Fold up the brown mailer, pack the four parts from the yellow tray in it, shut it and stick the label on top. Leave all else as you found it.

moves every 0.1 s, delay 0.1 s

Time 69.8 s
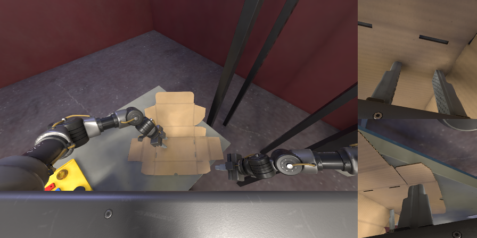C556 R548672289444581517490514402000e643585272 L481687330538592500500500600045e403604303 E500556

hold
hold
R487503498498499494500
R473505494496499488500
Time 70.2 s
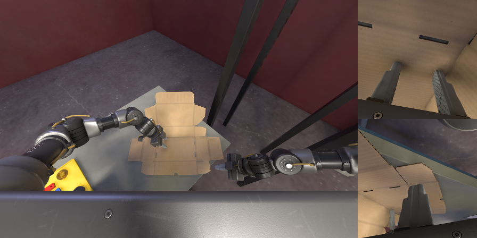C556 R548672290444581517490514402000e643585273 L481687330538592500500500600045e403604303 E500556

R460507492495498483500
R457507492494498481500
R456507492494497479500
R458506492495497479500
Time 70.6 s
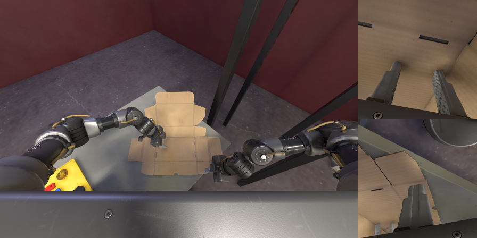C556 R533675285462592510495509401000e625593292 L481687330538593500500500600045e402604303 E500556

R458506493495497478500
R459507494495498479500
R459511494496499480500
R462517494497499483500e404498502
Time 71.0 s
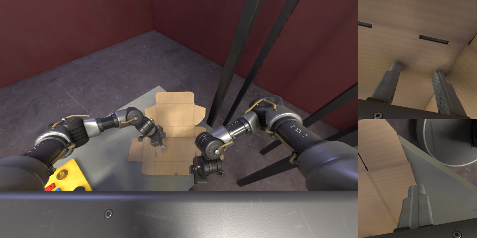C556 R518677282487599503500503400000e579592317 L481687330538592500500500600045e403604303 E500556

R469522496498499489500 L499512499500500501500
R479523500
R489521501499500498500
R497516501
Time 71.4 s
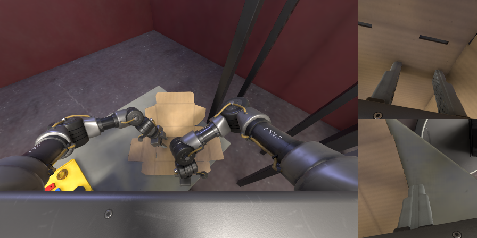C556 R507686281500600501501501400000e553594316 L481688330538592500500500600045e403604303 E500556

R500511501
R500508501
R500505502
R500504502
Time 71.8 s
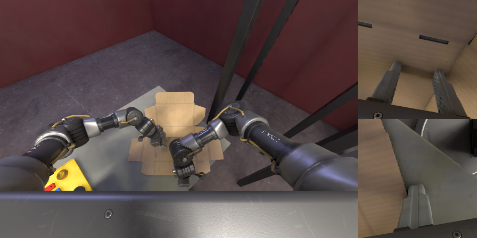C556 R506689280500600500501500400000e551597314 L481688330538592500500500600045e403604303 E500556

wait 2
R500503503 L499513499
R501502504 L499514499
R501501506
R501501508
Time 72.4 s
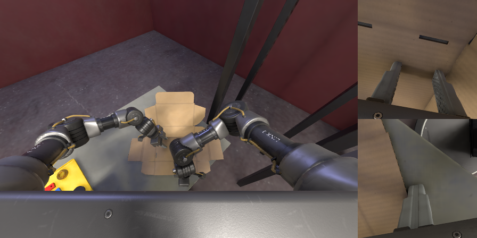C556 R506689281500600500501500400000e552597314 L481688330538592500500500600045e403604304 E500556

R500501507
R500501506
R500499506
R500497506
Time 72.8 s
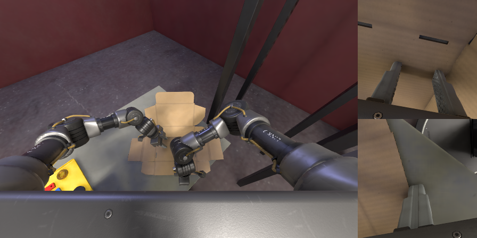C556 R506689282500600500501500400000e552596315 L481688330538592500500500600045e403604304 E500556

R500494507
R500492508
R500490509
R500488509
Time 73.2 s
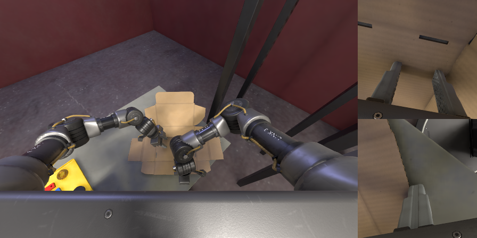C556 R506687283500600499501499400000e553595316 L481688330538592500500500600045e403604304 E500556

R499487510
R499487511
R499491510
hold
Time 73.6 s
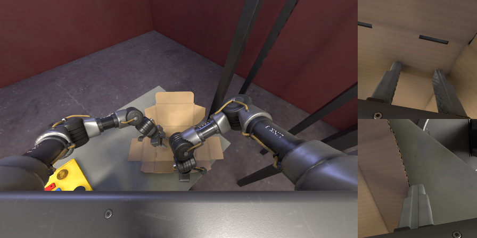C556 R506682284501600499501499400000e553592317 L481688330538592500500500600045e403604304 E500556

R499499506501500501500
hold
hold
R499496508
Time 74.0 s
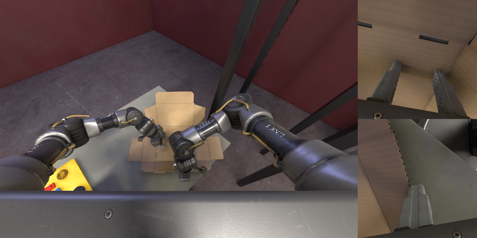C556 R506681284500600499502499400000e553591318 L481688330538592500500500600045e403604304 E500556

R500492511501500500500e499490505
R500490513e498484508
R500490515e497481509
R499488519e497476510
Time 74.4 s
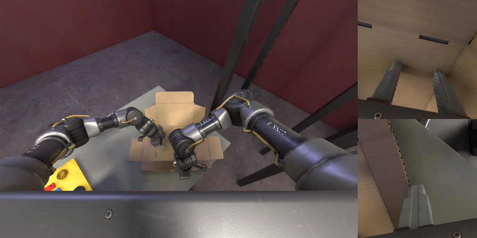C556 R507678286500600499502499400000e553588319 L481687330538592500500500600045e403604304 E500556

R499488524e501476510
R499491528
R499496531
R499501533
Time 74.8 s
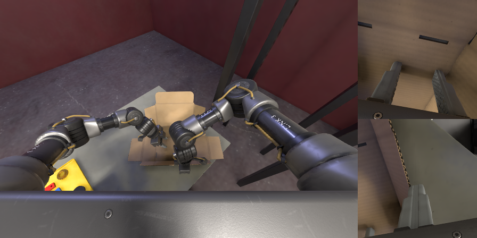C556 R506673293500600499502499400000e553580323 L481688331538592501500500600045e403604304 E500556

R500504532
R500504530
R500504529
R500508527
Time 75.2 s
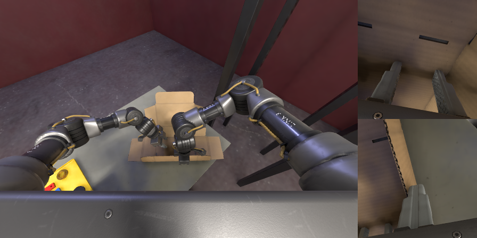C556 R506674303500600500502500400000e556577324 L481687330538592500500500600045e403604303 E500556

R500512526
R500515523
R500517521
R501513514
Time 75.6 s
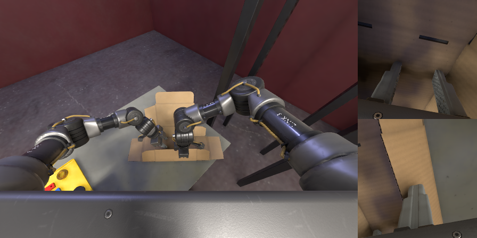C556 R506678311500600500502500400000e557578324 L481687330538592500500500600045e403604303 E500556

R501506506
R501495494e499495502
R501483481e499489504
R503470469500500501500e501485505
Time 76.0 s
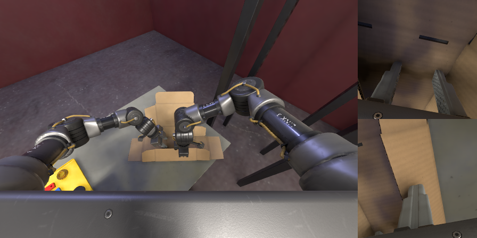C556 R506677311500600500502500400000e557578323 L481687330538592500500500600045e403604303 E500556

R507463466501500503500e507483506
R518470472502501509500
R528482480503501515500e563506498
R536494486503502519500
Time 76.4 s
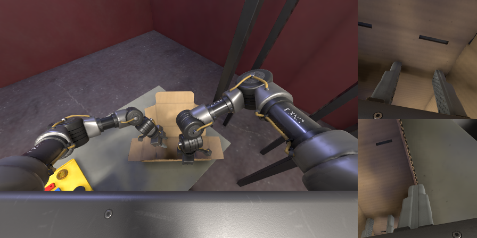C556 R511666299493600503501503400000e562573326 L482687330539592500500500600045e403604304 E500556

R538500490504502521500
R538503492504502521500
R537503493505502520500
R538504494505502520500
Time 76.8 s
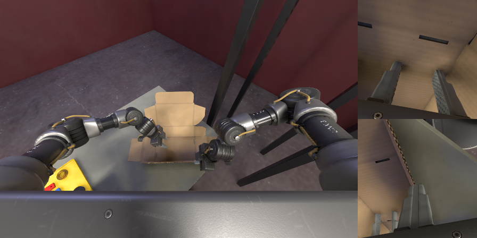C556 R524666294467594508497508400000e598582316 L481688330538592500500500600045e402604303 E500556

R541505495505502520500
R543508497505501517500
R543512499504501513500
R535514502
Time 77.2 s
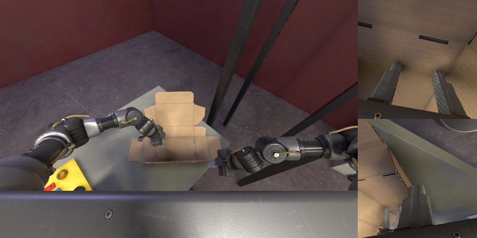C556 R539668292447584514493513401000e634588285 L480688330538592500500500600045e402604303 E500556

R527514503501500504500
R514509503
hold
hold
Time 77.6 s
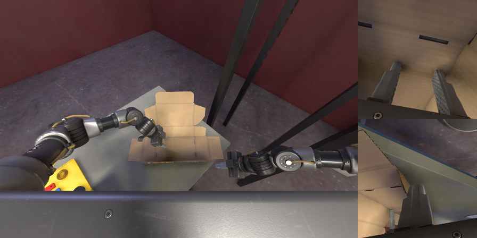C556 R549672292443580516492514401000e644586272 L481688330538592500500500600045e403604303 E500556

hold
R492510504e492508508
R485520506e485516513
R482524508
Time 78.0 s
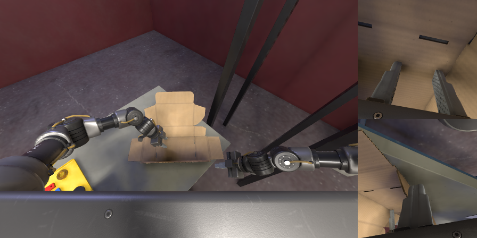C556 R547674292443580516492514401000e643586272 L481687330538592500500500600045e402604303 E500556

R484521509
R490513515499500499500
R494505523
R495498528499499498500
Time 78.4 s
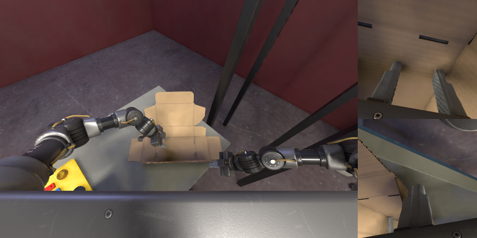C556 R542681296443581515492514401000e637593277 L481688330538592500500500600045e403604303 E500556

R493497527498498497500
R488496525497498497500
R484497524497498497500
R480498520496498496500
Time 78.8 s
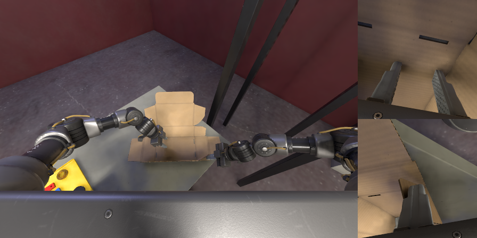C556 R539680305445583512495511401000e632591285 L481688330538592500500500600045e402604303 E500556

R478500518496498493500
R477502516495497490500e462496539
R478504515495497487500e455494542
R478504514494497487500
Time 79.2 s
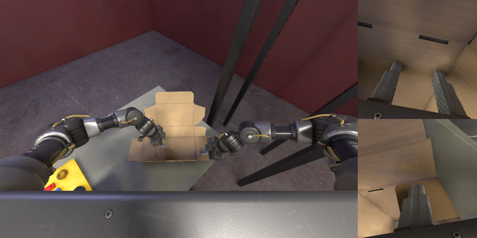C556 R531679311453588506499506400000e621591297 L481688330538592500500500600045e402604303 E500556

R477504512495498487500
R477506506495498487500
R477508499495498487500
R478508492495499487500
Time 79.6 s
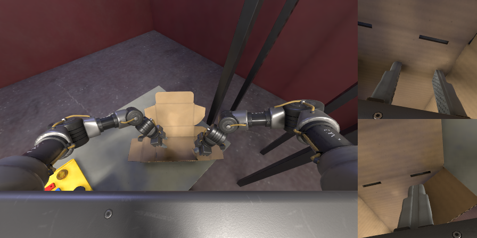C556 R523681314469595499502500400000e603589310 L481687330538592500500500600045e402604303 E500556

R480508486495499487500
R482508482495499489500
R484507482496499492500
R490505488
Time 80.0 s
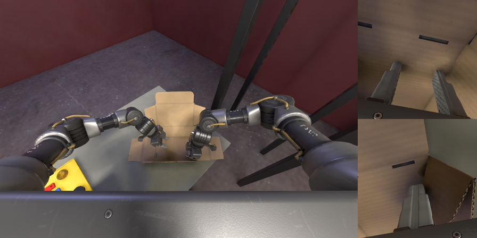C556 R516684309484598492503493400000e585590316 L481687330538592500500500600045e403604303 E500556

R497502497
R507499510501500503500
R515496521503501507500
R525495526505502513500e556492489
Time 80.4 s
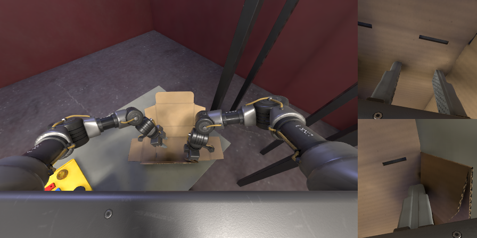C556 R515684308484598492503493400000e581591317 L481687330539592500500500600045e403604303 E500556

R530495524506502517500
R529497513506502516500
R523499501505502514500
R519501493505502512500
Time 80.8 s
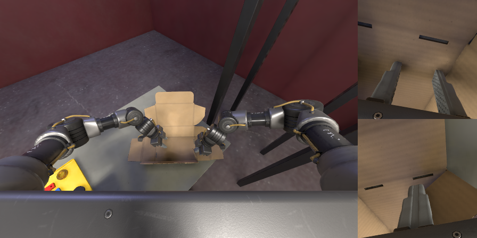C556 R525682315465594501501501400000e603589310 L481687330538592500500500600045e402604303 E500556

R517497493504502511500
R514480494503501508500
R511463498501500505500
R515461510497499505500
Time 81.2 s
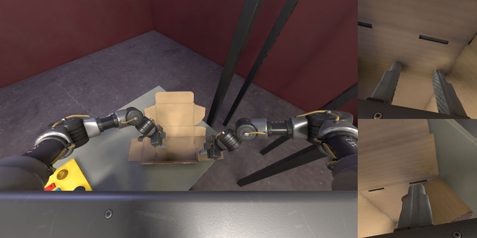C556 R531677312454588506499506400000e618590300 L481687330538592500500500600045e402604303 E500556

R522472523494497507500
R529487534491495509500e516476498
R531497540490494509500
R530504544491494508500
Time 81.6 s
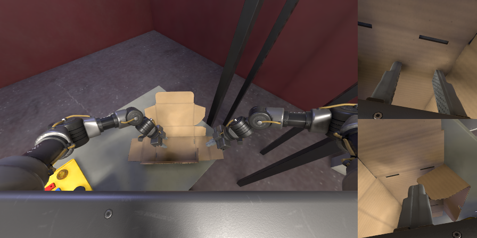C556 R540667320446584497503499400000e627580298 L481687330538592500500500600045e403604303 E500556

R525506547493495507500
R517507550495497505500
R511508553
R506509553
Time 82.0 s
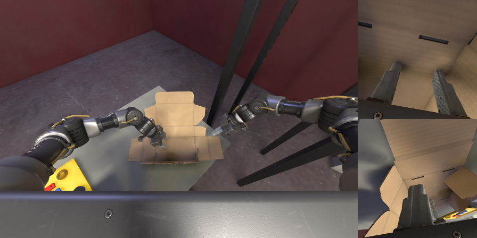C556 R549669338439578487509491401000e623578303 L481687330538592500500500600045e402604303 E500556

R503511549
R497514536
R492516523
R492512511
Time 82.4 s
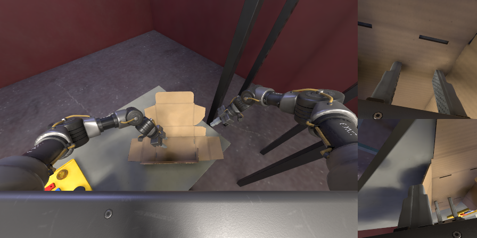C556 R550673353439578487510490401000e609579312 L481687330538592500500500600045e403604303 E500556

hold
hold
hold
hold
